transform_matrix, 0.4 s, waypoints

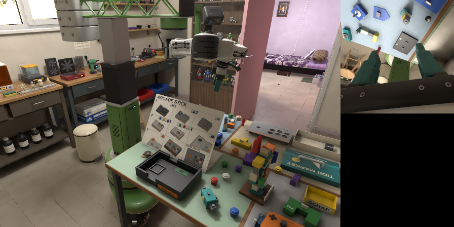R 548 100 306, -21 9 -97, 38 -91 -17, 66. Base. Camera 903 -1016 686, -46 78 -43, 86 50 -1
matrix: 0.900 0.383 -0.209 0.548 0.408 -0.909 0.089 0.100 -0.156 -0.165 -0.974 0.306; gripper: 0.066
base: 0.000 0.000 0.000

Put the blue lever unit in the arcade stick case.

matrix: 0.771 0.634 0.063 0.528 0.603 -0.757 0.251 0.240 0.207 -0.156 -0.966 0.262
